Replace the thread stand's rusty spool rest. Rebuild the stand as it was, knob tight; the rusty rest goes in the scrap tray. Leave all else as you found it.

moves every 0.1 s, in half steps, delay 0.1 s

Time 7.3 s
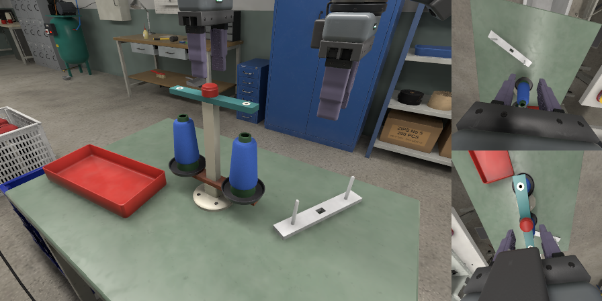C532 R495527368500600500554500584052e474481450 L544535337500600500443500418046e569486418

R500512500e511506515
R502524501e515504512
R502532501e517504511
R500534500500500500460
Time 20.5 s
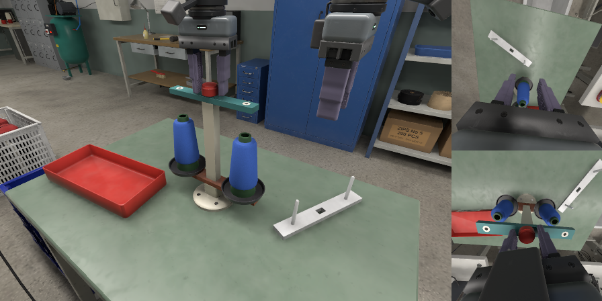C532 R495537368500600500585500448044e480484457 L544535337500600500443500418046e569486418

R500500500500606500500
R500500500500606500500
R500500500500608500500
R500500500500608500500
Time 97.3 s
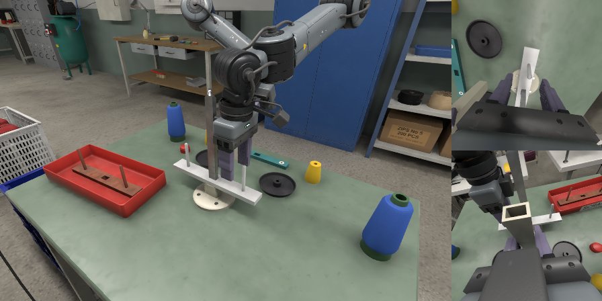C532 R509564388451552430418500557032e480501465 L508579359500600500442500419056e573500416

Re483468450
Re484466453
Re483466457
Re482468463
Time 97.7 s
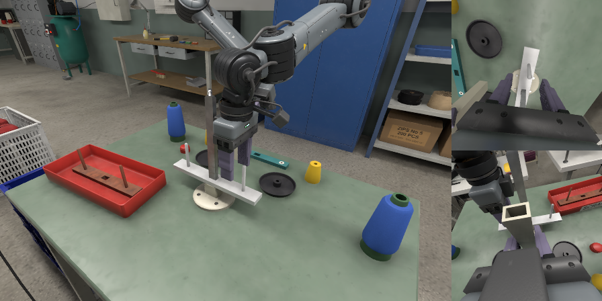C532 R509564388451552430418500557032e477494454 L508579359500600500442500419056e573500416

Re480472468
Re480474475
Re478476479
R500498500e479478483
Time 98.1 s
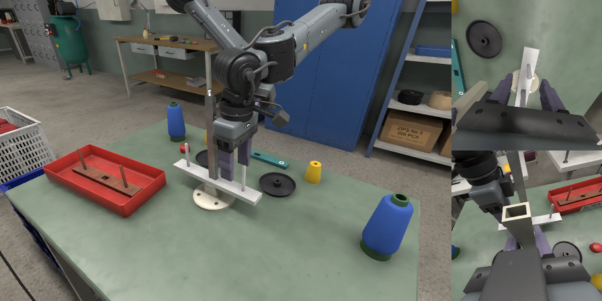C532 R509564388451552430418500557032e472488448 L508579359500600500442500419056e573500416

Re479482487
Re482484491
R500480500e477474482 L506486500500498500484
R499438497e467454470 L521456495500492500500
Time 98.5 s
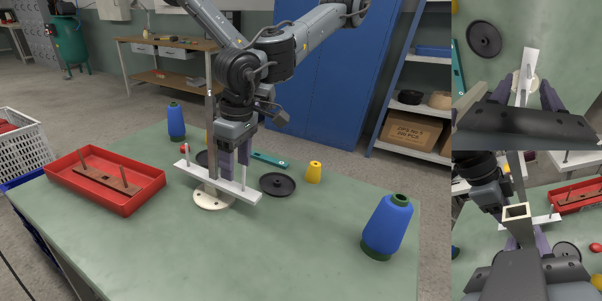C532 R509564388451552430418500557032e468483445 L508578359500600500442500418056e573501417

R498408495e465442464 L547450491500484500500
R496400494e468440468 L579472484500474500500
R498402495e470442473 L599496483501466498500
R497402492 L599504483501466498500
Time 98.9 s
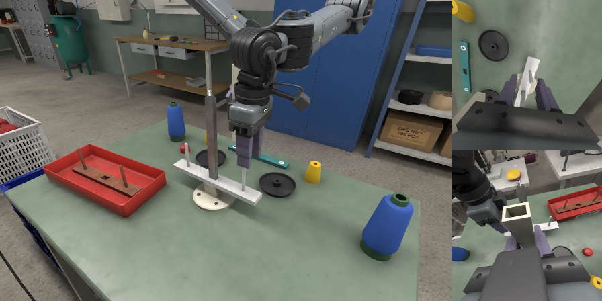C532 R508544388452553430418500557032e460470438 L521570356500600500455500411040e582506424

R492400488 L579508484500472500500
R489400485 L554516489500482500500
R488404482 L528516494500490500500
R483406478 L510510497
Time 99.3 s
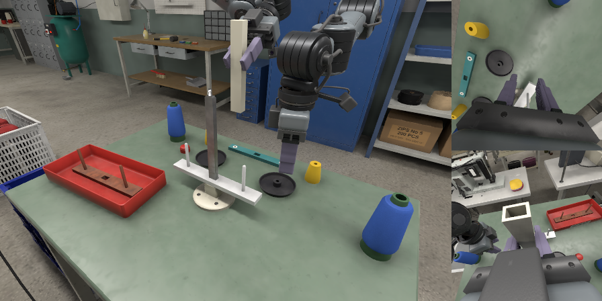C532 R507522385452553430418500557032e453459436 L536573354500600500472500404040e587508427

R477412467
R467424453
R459444441
R453476434497502501500
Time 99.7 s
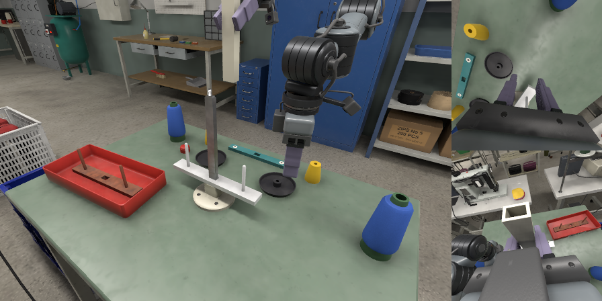C532 R501504376452553430418500557032e445457439 L537574354500600500473500404040e588508427

R457500440
R471512458500500500500
R485514479
hold
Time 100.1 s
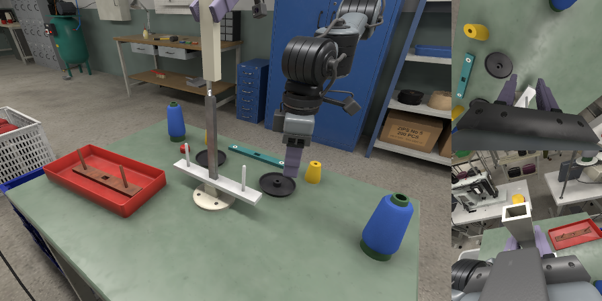C532 R493504365451552431419500558032e443463443 L537574353500600500473500404040e588508427

R499502497
hold
hold
R502512501
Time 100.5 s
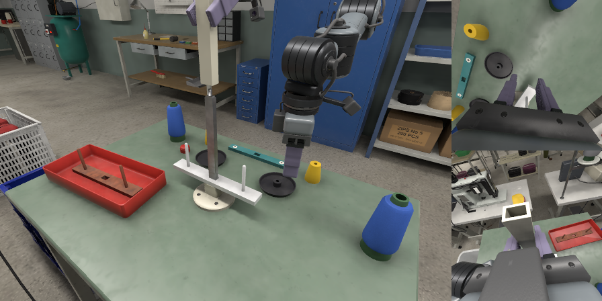C532 R492504364451552430418500558032e443463444 L537574354500600500473500404040e588508427

R502522501
R502528501
R500530500
R499534502
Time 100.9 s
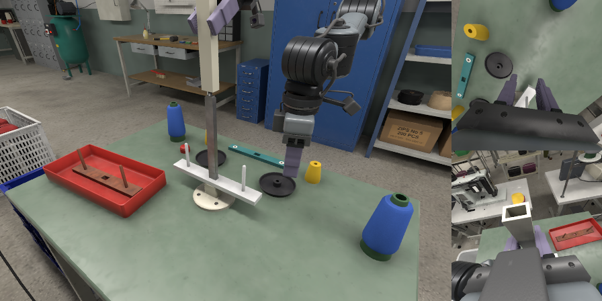C532 R493509365451552430418500558032e444465444 L537574354500600500473500404040e588508427

R500540500
R500556500
R502574501
R500584500
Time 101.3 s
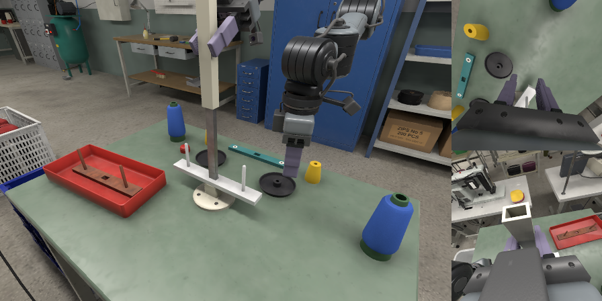C532 R492521365451552430418500558032e447470445 L537574353500600500473500404040e588508427

R500588500
R499590502
R499592502
R502588501
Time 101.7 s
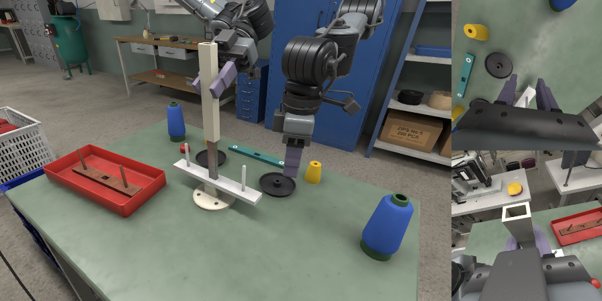C532 R492541365451552430419500558032e454479448 L537574354500600500473500404040e588508427

R502584501
R500570500
R499552502
R500536500
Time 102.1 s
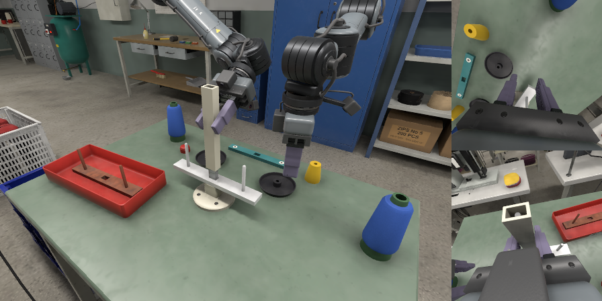C532 R493558365451552430418500558032e462487452 L537574354500600500473500404040e588508427

R500526500500500500522
R500512500
hold
R500500500
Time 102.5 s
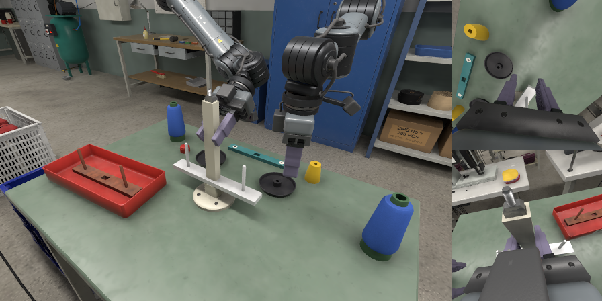C532 R492562365451552430418500558034e464489453 L537574354500600500473500404040e588508427

hold
hold
hold
hold
R509498514 L500496504
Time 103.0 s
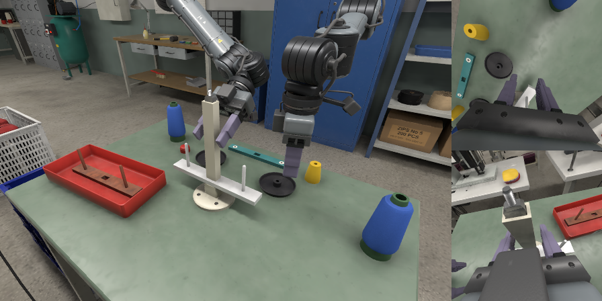C532 R492562365451552430418500558054e464489453 L537574354500600500473500404040e588508427

R520494530 L501492509
R537486549 L502492518
R542482562504496500486 L500494526
R523490561522480500500 L500496537
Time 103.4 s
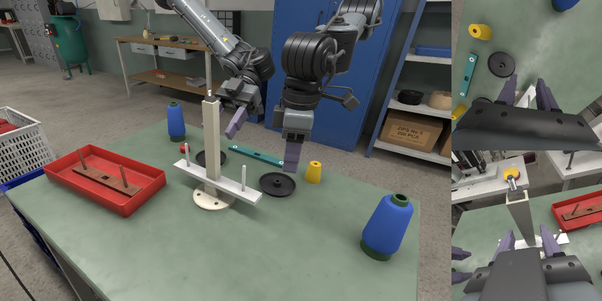C532 R500560375452553430418500557054e463486451 L537572357500600500473500404040e589509431

R498500555539462500500 L499500545
R485504550545454501500 L498506549
R488504547546452499500 L500510548
R489506543541456499500 L503516540
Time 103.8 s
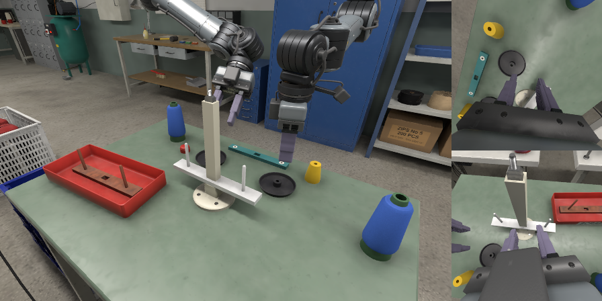C532 R499560386473575439404486525040e446491471 L537573367500600500473500404040e592511438

R486508540539460500500 L501524535
R486510540539460500500 L501530530
R485516543539460498500e559552573 L503536525
R483524547541460499500 L501540520
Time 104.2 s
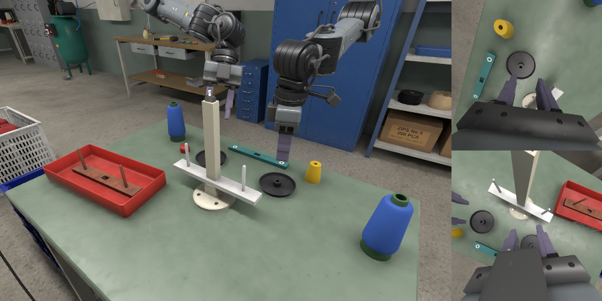C532 R496563396490590458402484490040e452502492 L537580374500600500473500404040e596511442

R479540548545456501500 L499544514
R480562555548454500500 L502548512
R486580551541458499500 L501550509
R490592537532466500500 L500546506
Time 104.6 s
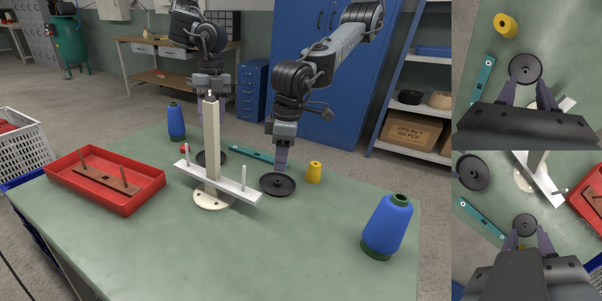C532 R492576408500599488411494454040e468508491 L537590377500600500473500404040e597511440

R491594522523478501500 L499538504
R495592513513488501500 L500532500
R495572507506494500500 L502524501
R495548502 L499516502
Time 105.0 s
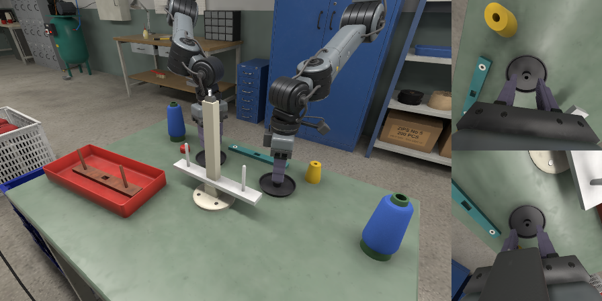C532 R491595411500600501418500443040e466506484 L537598378500600500473500404040e597511438

R499524497 L498508499
R501508498
hold
hold
R502512501 L500512500
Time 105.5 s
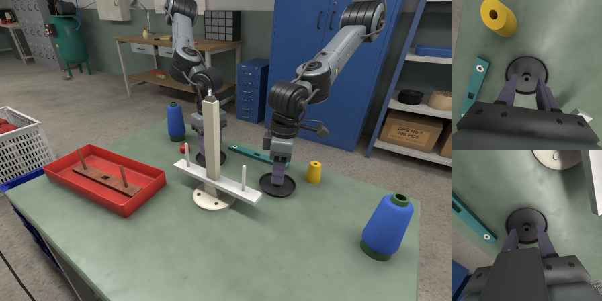C532 R490599411500600500417500444040e465505483 L537599378500600500473500404040e596511438

R502524501500500500460 L502522501500500500460
R500526500 L503524499
R500522500 L501522498
R500512500 L498514499
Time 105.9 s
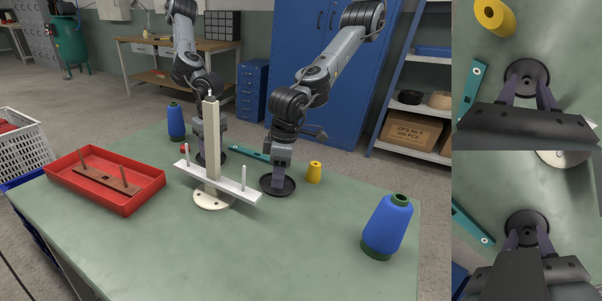C532 R491603411500600500418500443040e466505481 L538603378500600500473500404040e595511435

hold
R500500500
hold
hold
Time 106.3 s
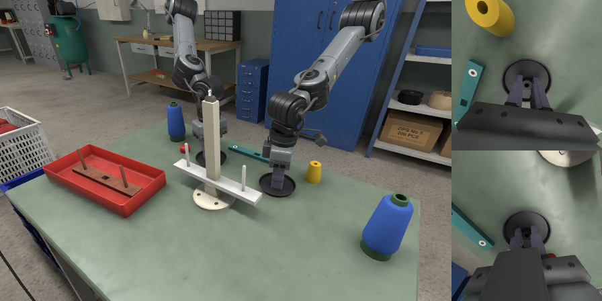C532 R491604411500600500417500444019e466505481 L537604378500600500473500404019e595510435

hold
R500484500 L500484500
R500464500 L500464500
R498442499 L498442499
R500422496 L496422499
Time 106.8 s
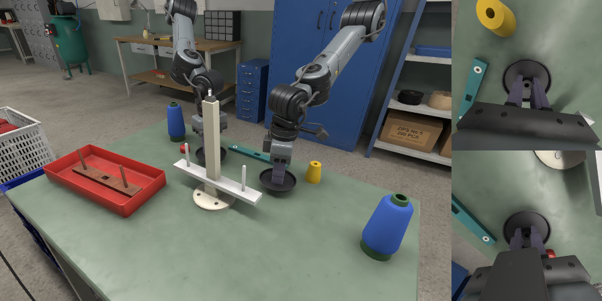C532 R491597411500600500418500443019e465506484 L537597378500600500473500404019e597511438

R496408488 L492408493
R494404478 L484404485
R485408462e580508472 L470410473
R478418448e603502457 L457420461
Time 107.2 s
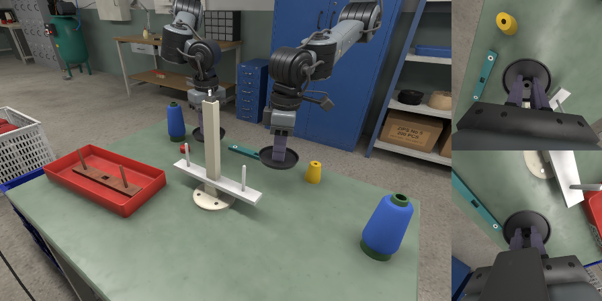C532 R489576406500600500417500444019e476508482 L533576374500600500473500404019e594511440

R473442433e567490445 L445440450
R469466421e512480438 L436464440
R464482412e469472436 L428484437
R466496418 L435498442
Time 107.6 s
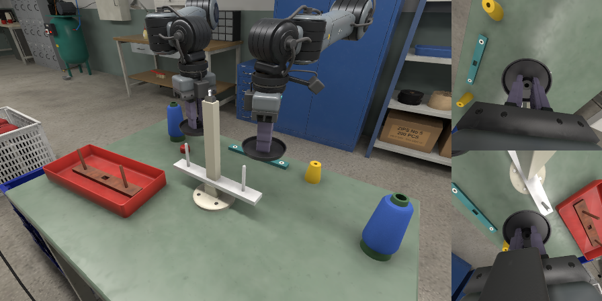C532 R482567389500600501417501444019e481503469 L520567362500600500473500404019e581507428

R476510441 L453510460
R485514466 L472514478
R496512488 L490510492
hold
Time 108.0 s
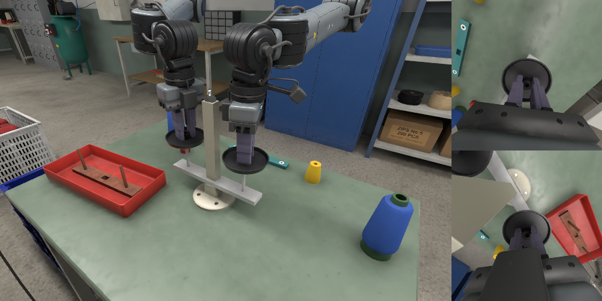C532 R478569381500600500417500444019e474498461 L512569356500600500473500404019e575502420

L500500500
hold
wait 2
R501510498 L501504498
R499520497 L501510496
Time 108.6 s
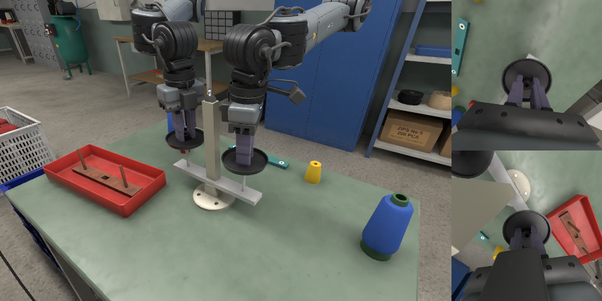C532 R478570380500600500417500444019e474498461 L512569356500600500473500404019e575502419

R497526497 L501520496
R499532497 L501530498
R502546501 L500544500
R502554501 L501556498
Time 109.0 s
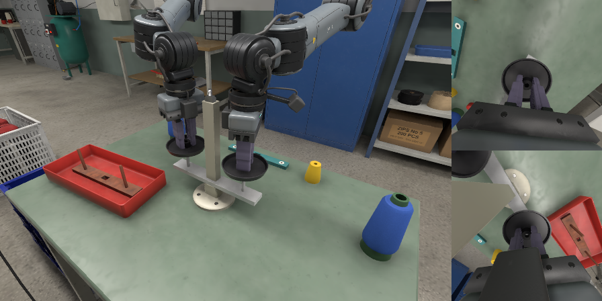C532 R478576380500600501417500444019e472497460 L512575355500600500473500404019e574501417

R498548499 L503556499
R498538499 L503548499
R502530501 L503536499
R503522499500500500521 L503524499500500500521
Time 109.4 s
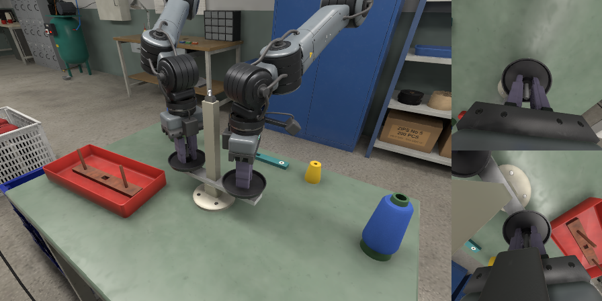C532 R478587380500600500417500444019e471495458 L512587355500600500473500404019e572499414

R501512498 L501514498
L501504498
hold
hold
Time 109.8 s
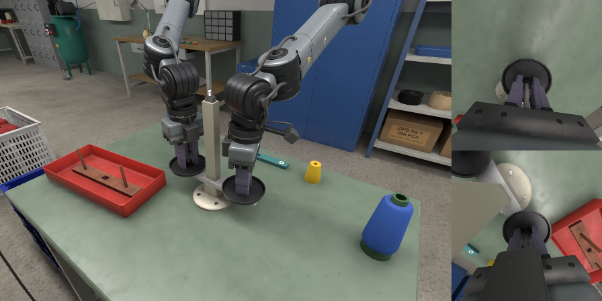C532 R478589380500600501417500444038e472494457 L512589355499600500473500404022e572498413

R502500501
hold
hold
hold
R500484500 L500484500
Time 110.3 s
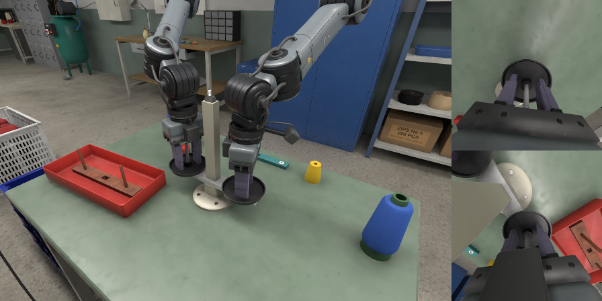C532 R478589380500600501417500443040e472495457 L513589355500600500473500404040e572498413

R500464500 L500464500
R500438500 L500438500
R502422505500500500520 L506422502500500500520
R506434533 L528432516
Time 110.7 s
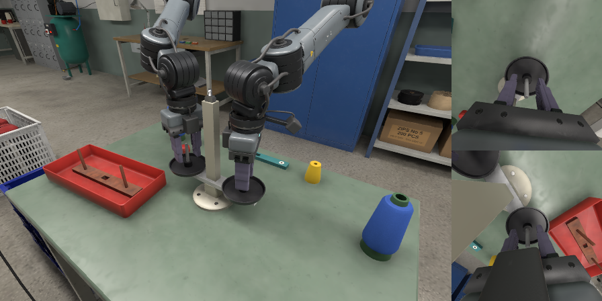C532 R478579380500600500418500443040e472497461 L513579355500600500473500404040e575502418

R514456563 L554456532501500498500
R518480589 L578480548
R518494600e565546590 L587494552
R517502604e572540602 L591502553
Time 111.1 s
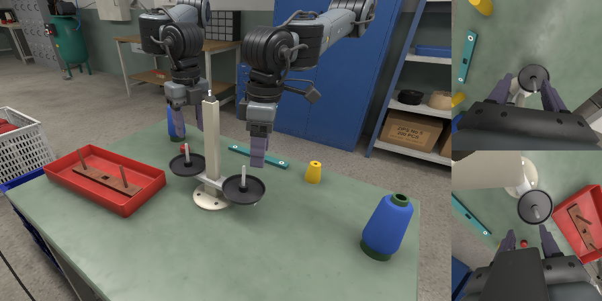C532 R481570395500600500418500443060e483507477 L526570363500600500473500404060e587509432

R520506607e564528603 L591504553
R521510605e546518600 L589510553
R518516600e523512604 L587518552
R517530597 L585528551
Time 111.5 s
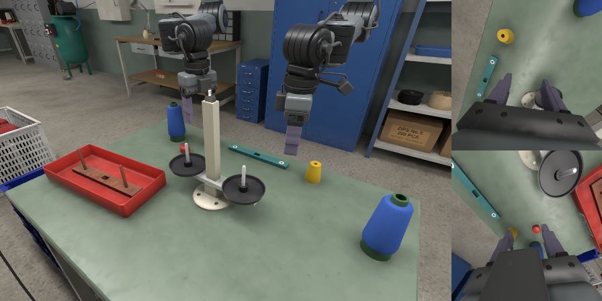C532 R485571418500600500417500444060e493512501 L546571374500600500473500404060e599512449

R517542593 L578540546
R512556572 L563556536
R508566550 L546568525e538496524
R504558527 L525558514e522498509
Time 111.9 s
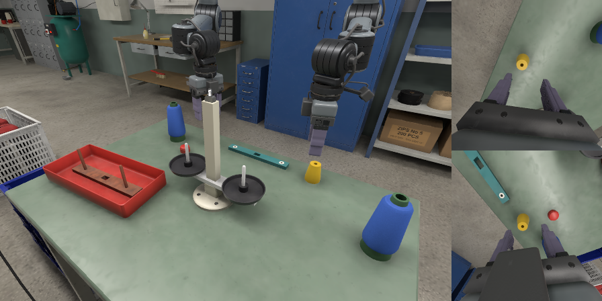C532 R488582436500600501418500443060e476510517 L562582384500600500473500404060e609511459

R502542512 L509540506
R500522500 L503520499
L501506498
hold
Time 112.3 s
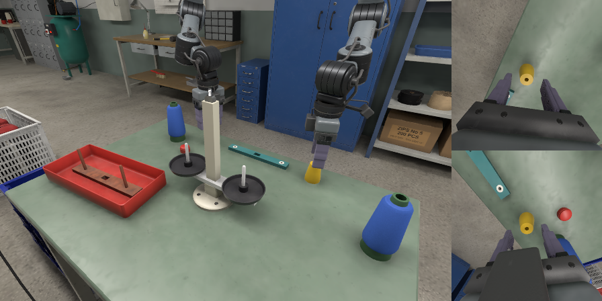C532 R489590439500600501418500443060e470509517 L564590385500600500473500404060e611511458

R500500500
R501502498 L500502500
R501514498 L498514499
R501530498 L497530501
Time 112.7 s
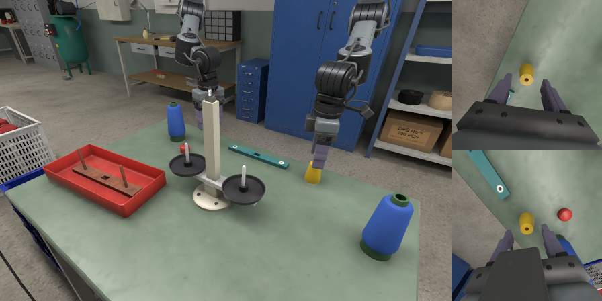C532 R489590439500600500418500443060e469508516 L564590385500600500473500404060e611511457

R501542498 L500542500
R502548501500500500460 L500548500500500500460
R500542500500500500460 L500542500500500500460
R498530499500500500460 L500530500500500500460
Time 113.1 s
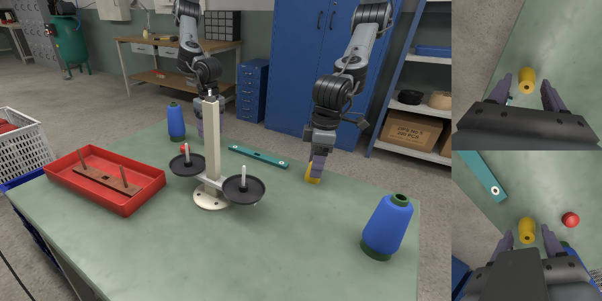C532 R489600438500600501417500444060e465508513 L564600385501600500473500404060e611511453

R500516500498500499460 L500514500500500500460
R502504501498500499460 L502504501500500500460
R499500502500500500490 L502502501500500500490
R500500500500500500490 L502500501500500500490
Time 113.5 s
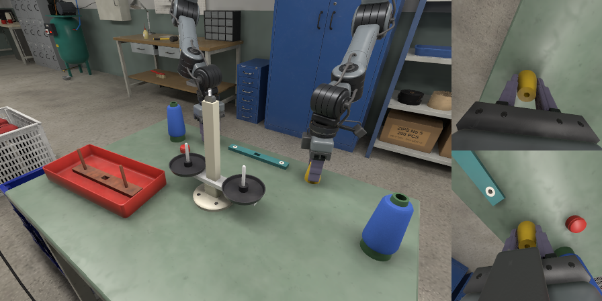C532 R489602438500600500418500443036e464508512 L564602385501600500473500404036e611511452

R500500500500500500490 L502500501500500500490
hold
L500500500
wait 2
R500486500 L500486500
R500466500 L498466499
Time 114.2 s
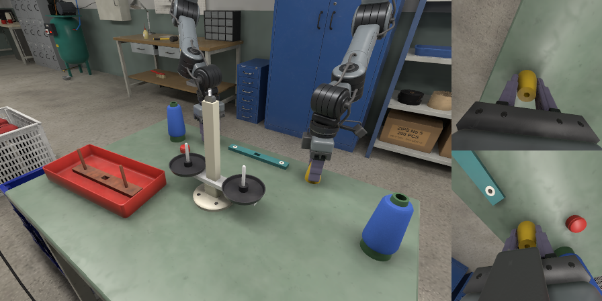C532 R489601438500600500418500443036e465508513 L564601385501600500473500404036e611511453

R501440496 L496440499
R503420493 L493420497
R499410480 L484412491
R494410467 L472410483
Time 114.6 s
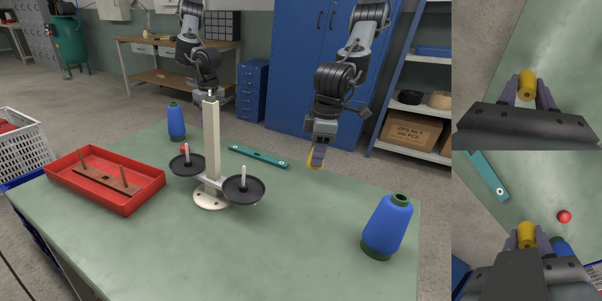C532 R489585436500600500418500443036e475510516 L562585384500600500473500404036e609511458

R488418448 L455416472500500500500
R485430434e613504431 L441428464
R484444421 L429444457
R483458412 L419460455
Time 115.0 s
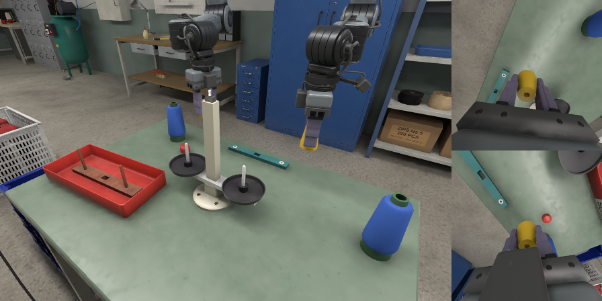C532 R486569423501600500417501444036e498511502 L550569377500600500473500404036e599512451

R481472402 L414474451
R482484400 L412484450
R482492400 L412494450
R481498402 L414500451
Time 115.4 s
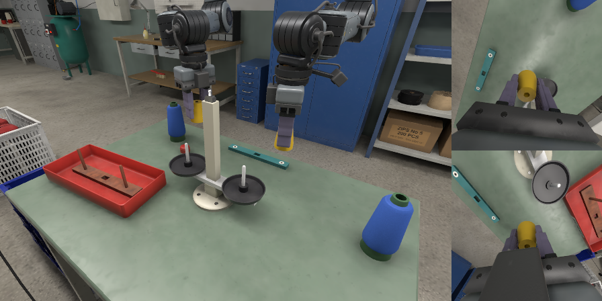C532 R482565401500600501418500443036e492509482 L530565366501600500473500404036e587509435

R483502407 L418502452
R486506415 L425506457
R488510437 L445510470
R493512463 L469512481
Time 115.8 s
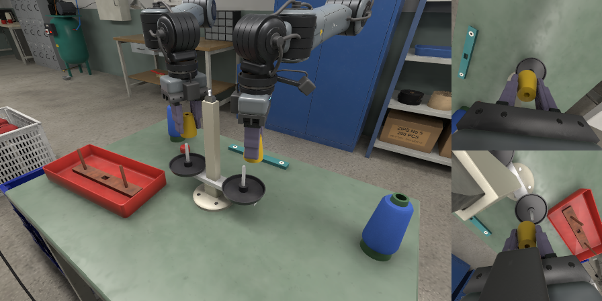C532 R478566382500600501418500443036e480502466 L514566356501600500473500404036e576503421

R499510487 L487508495
hold
L500500500
hold
hold
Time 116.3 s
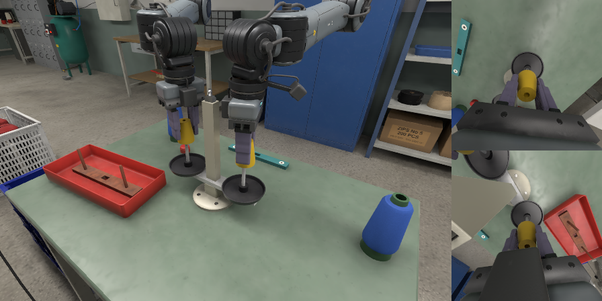C532 R478568381500600500418500443036e478501464 L513568356500600500473500404036e575502420

hold
R499506497 L499506497
R500514496 L499514497
R500524496 L499526497
R501534498 L500536500
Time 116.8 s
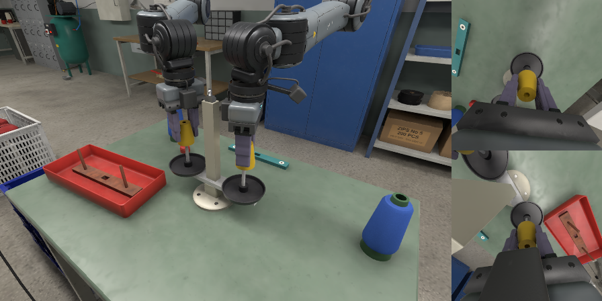C532 R478570380500600500418500443036e477500463 L512570355500600500473500404036e575502419

R499546502 L500546500
R500550500 L501550498
R501542498 L501542498
R500530500500500500524 L503528499500500500524
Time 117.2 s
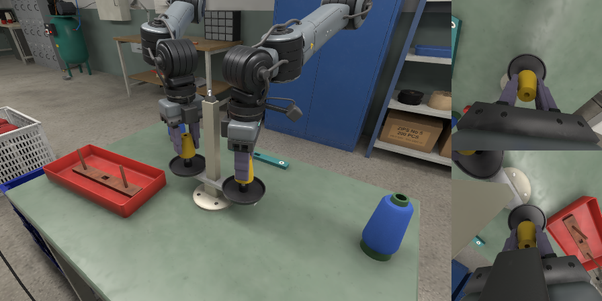C532 R478580380500600500418500443036e474498461 L512580355500600500473500404036e573500416

R500516500 L503514499
L501506498
R500502500
hold
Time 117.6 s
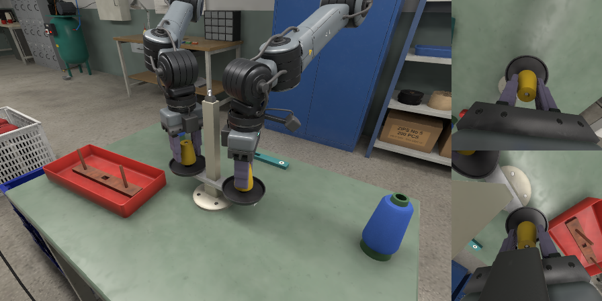C532 R478583380500600501418500443059e474498461 L512583355500600500473500404037e573499415

hold
hold
hold
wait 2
R500484500 L500484500
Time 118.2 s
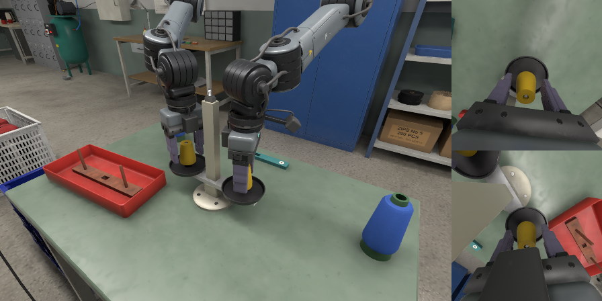C532 R478583380500600501418500443060e474498461 L512583355500600500473500404060e573500415

R500466500 L502464501
R500444504 L505442498
R499430514500500500514 L516430493500500500514
R489444545 L546446482
